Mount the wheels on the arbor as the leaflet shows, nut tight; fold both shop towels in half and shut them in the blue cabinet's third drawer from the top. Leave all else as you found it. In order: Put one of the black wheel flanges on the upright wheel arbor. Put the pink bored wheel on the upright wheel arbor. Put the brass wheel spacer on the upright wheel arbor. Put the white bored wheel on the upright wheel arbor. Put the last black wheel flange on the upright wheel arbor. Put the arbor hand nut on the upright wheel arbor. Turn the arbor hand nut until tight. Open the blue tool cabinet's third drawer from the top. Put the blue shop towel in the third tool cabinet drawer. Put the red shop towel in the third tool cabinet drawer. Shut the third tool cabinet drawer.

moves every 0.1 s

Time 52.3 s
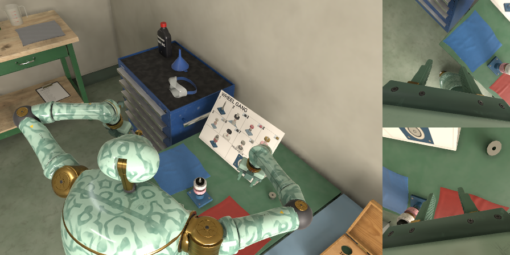C543 R563781461487598512584518448051e583717385 L428740494514594531591500458060e348688466

R552522501490536498500
R552520501491536497500
R550519501492535496500
R548518501493533495500
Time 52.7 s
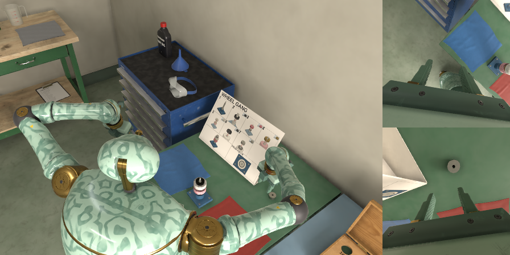C543 R585790462495600503544505410051e581718389 L428740494514594531591500458060e348688466

R539514502495526496500
R527509502497519497500
R513505501499510497500
R504501500
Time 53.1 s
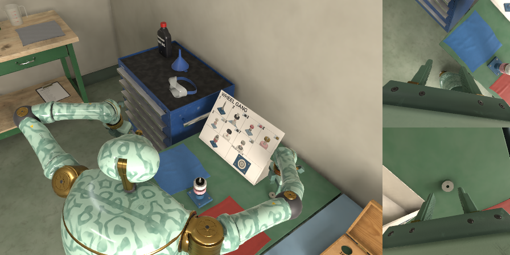C543 R596794462500600500521500402051e579720395 L428740494514594531591500458060e349688466

hold
hold
hold
hold
R499511499
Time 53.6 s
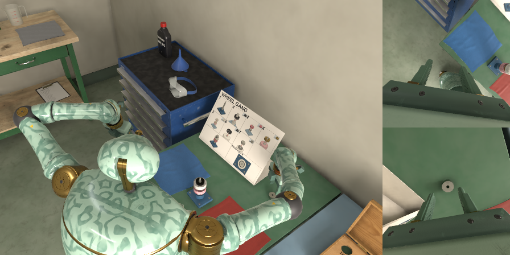C543 R596794462500600500521500402051e579720395 L428740494514594530591500458060e349688466

R499522497
R499524497
R499521498
R499519499500500500500
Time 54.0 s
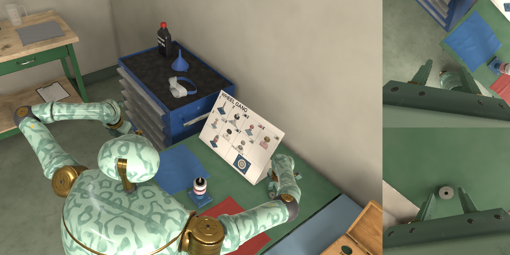C543 R595803461500600500522500402051e577725396 L428740494514594530591500458060e349688466

R499516500
R500509500
hold
hold
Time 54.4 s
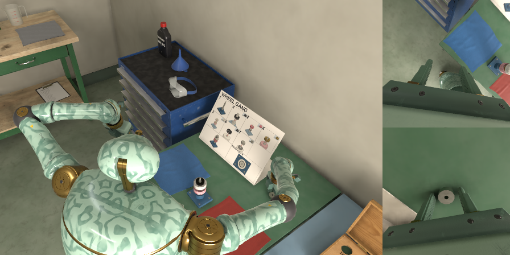C543 R595808461500600500522500402051e576728397 L428740494514594530591500458060e348688466

R499499499500500500469
hold
hold
hold
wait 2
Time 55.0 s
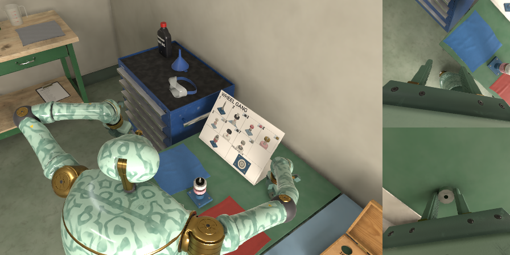C543 R595808461500600500522500402033e576728397 L428740494514594530591500458060e348688466

R499485500500499500500e504488498
R494471499500496500500
R477468496500488500500
R460473494500479500500
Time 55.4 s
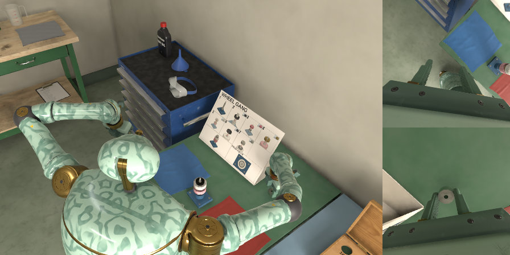C543 R590799461500600500530500405033e579721393 L428740494514594530591500458060e349688466

R452476494499474500500
R450478494499473500500
R449480494499473501500
R449480494499472501500
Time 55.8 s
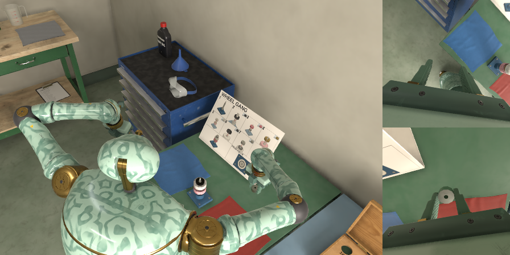C543 R569789458501600500565500424033e581717390 L428740494514594530591500458060e349688466

R449480493500472500500
R449480494500472500500e497489509
R449480494499472500500
R449480493499472501500
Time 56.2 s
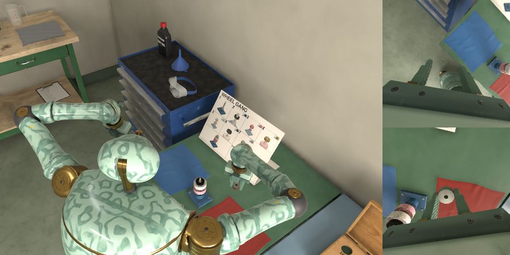C543 R547780456501600500591499458033e580713394 L428740494514594530591500458060e349688466

R448480493500472501500
R449480494500473500500
R450480494499474500500
R453481494499475500500
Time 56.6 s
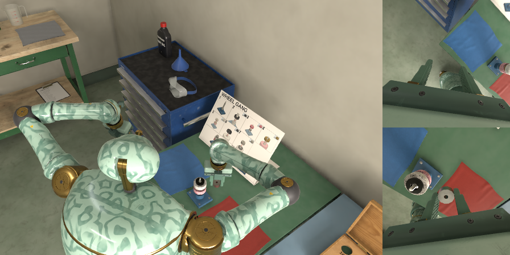C543 R525772453500600500600500498033e575709403 L428740494514594530591500458060e349688466

R462485495500479500500
R474489496500485501500
R487494497500493501500
R496498499
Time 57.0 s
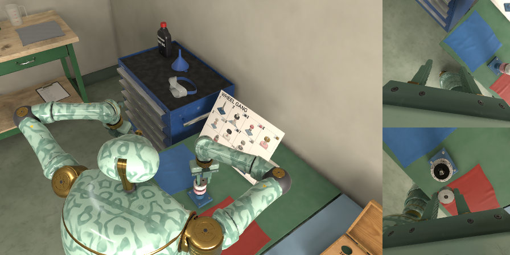C543 R513767452500600500598500521033e570707409 L428740494514594530591500458060e349688466

R500500500500500500500
R500500500
R499500501
R498501509
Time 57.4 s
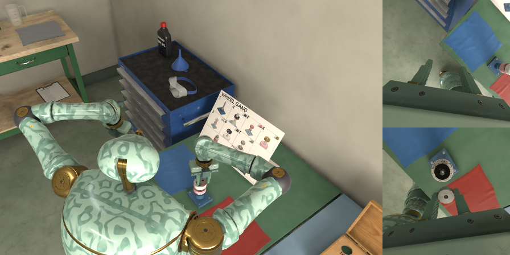C543 R513767452500600500598500521033e570707410 L428740494514594530591500458060e349688466

R496502517
R495502520
R495502518
R496504511
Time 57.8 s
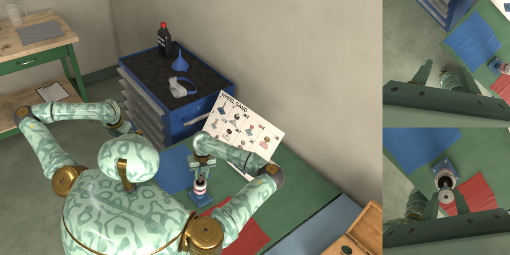C543 R511768459500600499598500521033e565708415 L428740495514594530591500458060e349688466

R498506505
R500504501
R500501500
hold
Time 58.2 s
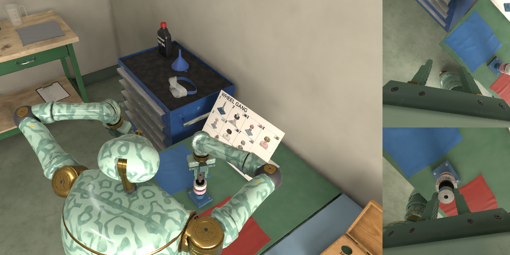C543 R510770462500600500598500521033e565710415 L428740494514594530591500458060e349688466

hold
hold
R500502499
R500504499
R500505500
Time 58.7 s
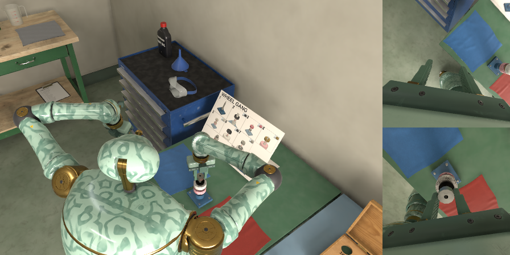C543 R510772461500600500598500521033e565710415 L428740494514594530591500458060e348688466

R500505500
R500505499
R500505499
R500505500
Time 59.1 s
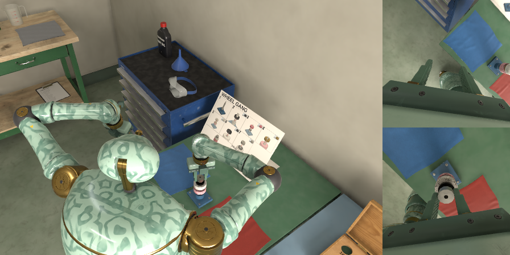C543 R510774461500600500598500521033e565712415 L428740494514594530591500458060e348688466

R500504500
R500503500
R500502500
hold
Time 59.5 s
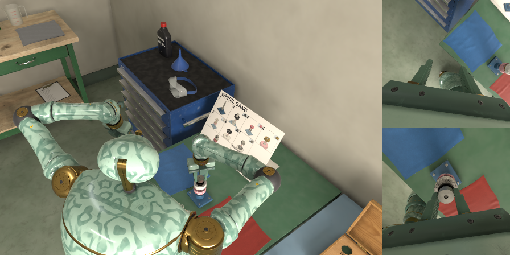C543 R510775462500600500598500521033e564713415 L428740494514594531591500458060e349688466

hold
hold
R500500500
hold
hold
hold
R500499500
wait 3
R500501500500514500500
R500502499500529500500
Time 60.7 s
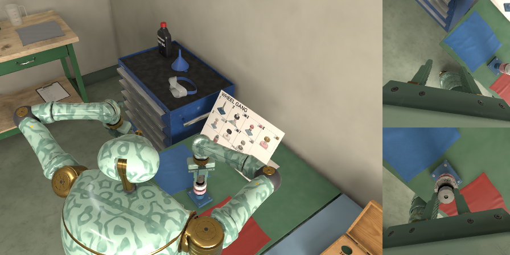C543 R510775462500600500600500506033e564712416 L428740494514594531591500458060e349688466

R500502499500540500500
R500502499500547500500
R500502500500550500500
R500502500500552500500
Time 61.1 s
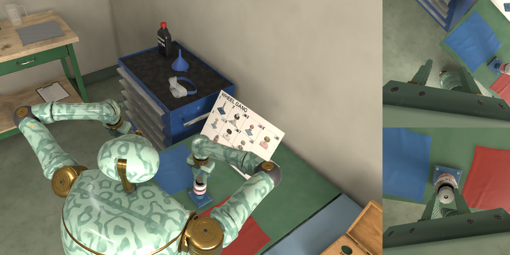C543 R510775462500600500579500439033e564707416 L428740494514594531591500458060e349688466

R501502499500552500500
R501502499500551501500
R501502499500551501500
R501502499500551500500
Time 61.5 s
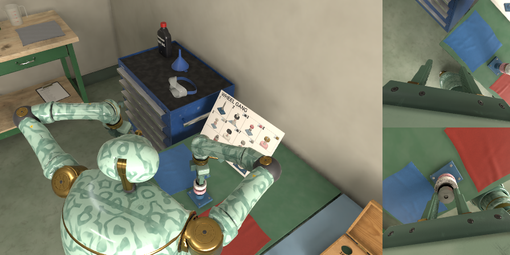C543 R510775462500600500513500401033e563701417 L428740494514594530591500458060e348688466

R501502499500551500500
R501502499500551501500
R501502499500552500500
R501502498500552500500
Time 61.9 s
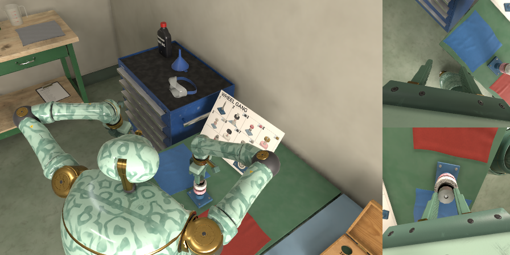C543 R510775462500600500439500421033e560695417 L428740494514594531591500458060e349688466

R501502498500551500500
R501502498500551500500e492483502
R501503498500551500500
R500503498500551501500
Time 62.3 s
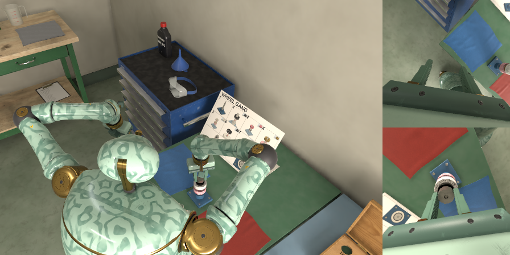C543 R510775462500600500401500487033e557688418 L428740494514594530591500458060e349688466

R500503498500551501500
R500503498499551501500e488483502
R500503498499551501500e491489502
R500503498500552501500e496496501
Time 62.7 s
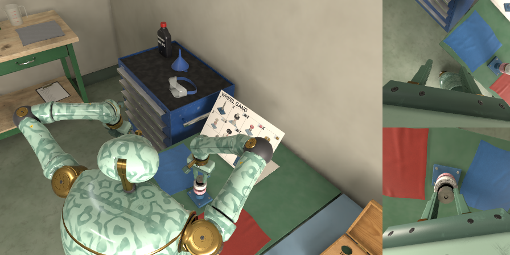C543 R510775462501600500421500561033e552681419 L428740494514594531591500458060e349688466

R500502498500552501500e498499501
R499503498500550501500
R499503498500541501500
R499502499500529501500
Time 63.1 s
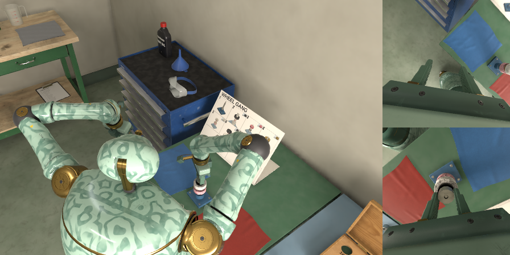C543 R510776462501600500471500596033e550678419 L428740494514594531591500458060e349688466

R499502499500516501500
hold
hold
R499502499500492501510
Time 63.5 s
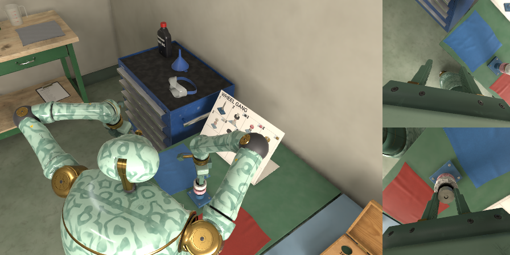C543 R510776462501600500483500599038e548677419 L428740494514594530591500458060e349688466

R499501499500481501500
R500499499500467500500
R500499499500456500500
R500500499500452500500
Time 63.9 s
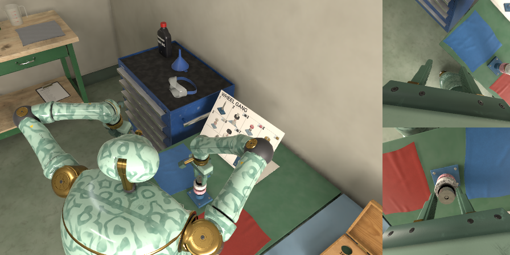C543 R510776461500600500434500575043e553681419 L428740494514594531591500458060e348688466

R500500500500451500500
R500500500500450500500
R500500499500450500500
R500500499500450500500
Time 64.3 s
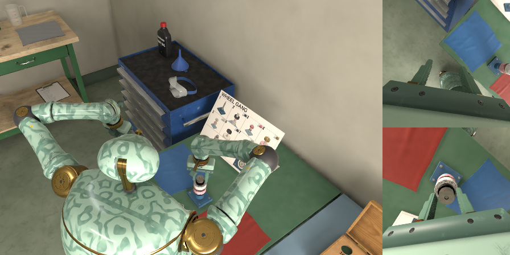C543 R510776461500600500400500508043e558689418 L428740494514594530591500458060e348688466

R500500500500450499500
R500500500500450499500
R500499499500451500500
R500499499500451500500
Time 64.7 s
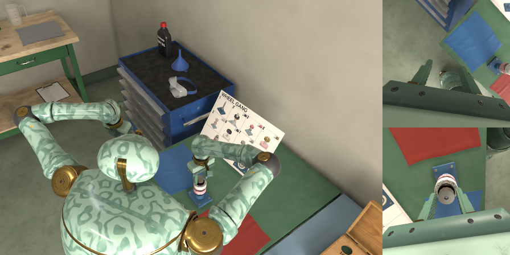C543 R510776461500600500417500444043e561696417 L428740494514594530591500458060e348688466

R499500500500451500500
R499500500500450500500
R500500499501450500500
R500500499501451500500
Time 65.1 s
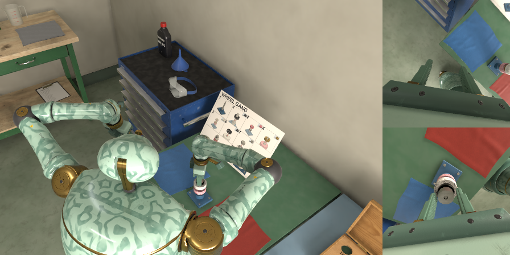C543 R510776461500600500489500401043e563703416 L428740494514594530591500458060e349688466

R500500500500450499500
R500500500500450499500
R499500499500451500500
R500500499500451500500
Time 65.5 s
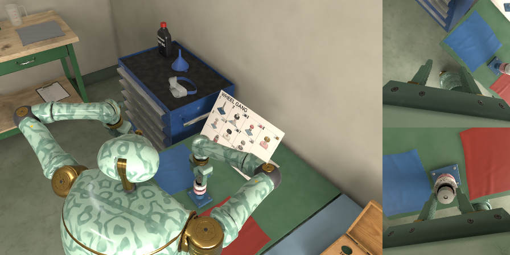C543 R510776461500600499562499421043e564709416 L428740494514594530591500458060e349688466

R500500500501450500500
R500500500501450500500
R500500499500450500500
R500499499500451500500
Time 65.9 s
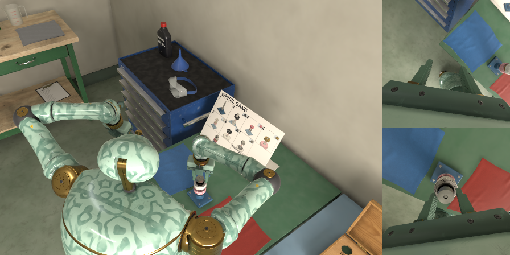C543 R510776461500600500599500486043e565716415 L428740494514594530591500458060e349688466

R500499500501451500500
R499500500501450500500
R499500499500452499500
R500500499500461499500
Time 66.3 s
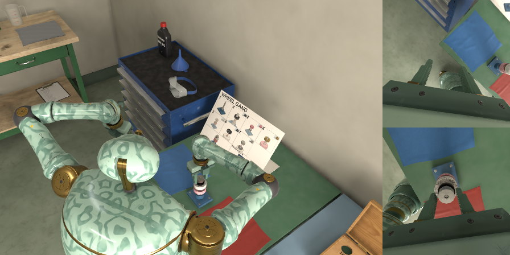C543 R510776461500600500586500550043e564721415 L428740494514594530591500458060e349688466

R500500500500471500500
R500500500500484500500
hold
hold
